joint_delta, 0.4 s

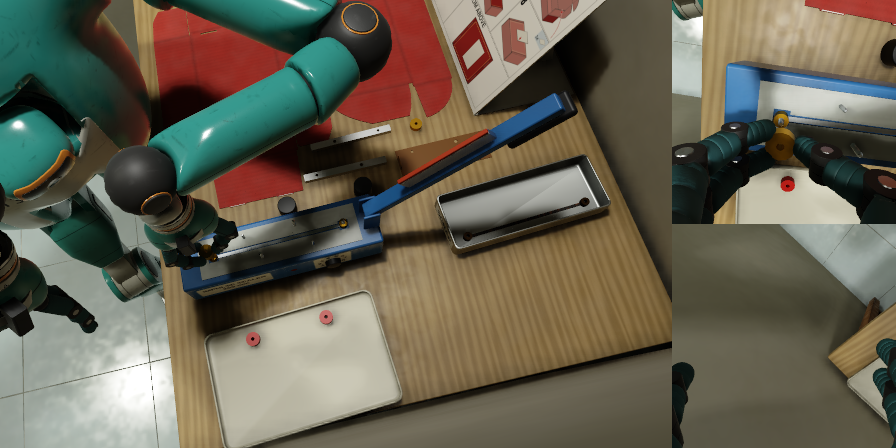R joints 121 41 -83 110 101 -107 -18, 391 -91 285, 20 -43 -88, -27 84 -48, 126, tips 0 -75 146, 12 74 147, -12 74 147. L joints 74 53 -59 130 -98 98 163, 332 122 122, 1 0 -100, 28 96 0, 11, tips 0 15 144, 12 -14 146, -12 -13 146. Torso joints 473. Base. Camera 643 172 829, -30 17 -94, 58 81 -5

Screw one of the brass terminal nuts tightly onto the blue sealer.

L489498490504487496502489t500489495i500509496m500509497 B500500500
